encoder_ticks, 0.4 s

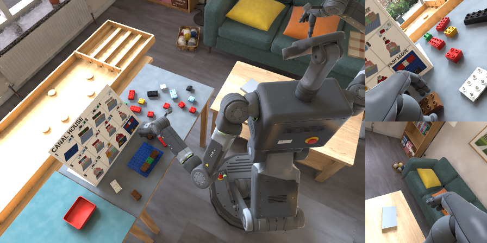R joints 100 47 -65 114 -106 101 -119, 452 -182 422, 0 0 -100, 100 0 0, 96, tips 15 -12 123, 21 106 124, 4 106 125, -13 107 122, -28 104 102. L joints -32 18 53 113 23 -67 23, 164 607 21, 0 0 -100, -53 -85 0, 43, tips 15 -18 124, 23 -76 125, 6 -76 125, -10 -40 66, -21 -39 59. Torso joints 314. Base. Camera -509 416 1207, 53 1 -85, -5 -100 -4
3190,2582,1310,3342,843,3193,696,96,15,-12,123,21,106,124,4,106,125,-13,107,122,-28,104,102,1689,2257,2651,3336,2313,1281,2314,43,15,-18,124,23,-76,125,6,-76,125,-10,-40,66,-21,-39,59,314,0,0,2048

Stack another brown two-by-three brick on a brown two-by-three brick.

3190,2582,1310,3342,843,3193,696,96,15,-12,123,21,106,124,4,106,125,-13,107,122,-28,104,102,1690,2256,2649,3332,2310,1284,2313,23,15,-29,124,23,-65,125,6,-65,125,-10,-41,65,-22,-39,59,314,0,0,2048
